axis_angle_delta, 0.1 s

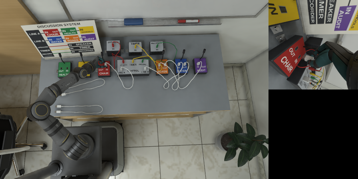R 574 -130 82, -2 -69 -72, 100 -2 0, 5, tips 13 27 104, 13 50 106, 6 38 53. Base. Camera 113 -289 1280, 23 -2 -97, -4 -100 2

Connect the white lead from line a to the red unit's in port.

position: -0.1 0.0 -0.4; rotation: -0.72 0.66 -0.22 0.2; gripper: 0.0; thumb: 0.1 0.7 -0.2; index: 0.1 -0.6 -0.2; middle: 0.0 0.0 0.1
base: 0.0 0.0 0.0
